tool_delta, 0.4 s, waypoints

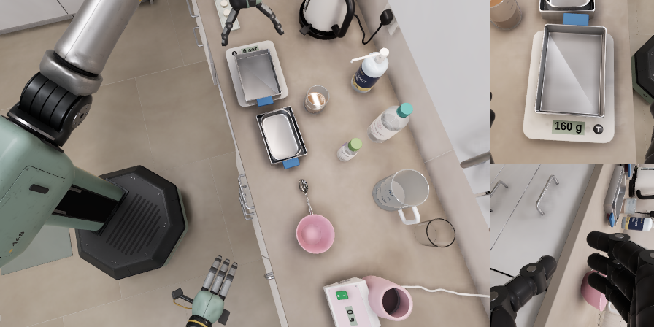R -49 956 -59, 35 48 81, 19 -88 44, 29, tips 0 -24 145, 23 22 147, 0 22 147, -23 22 147. L 27 877 610, 19 80 -57, -97 6 -23, 126, tips 0 84 139, 23 -83 141, 0 -82 142, -23 -83 141. Camera 1033, 1 97 24, 100 -1 0

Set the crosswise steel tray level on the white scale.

done
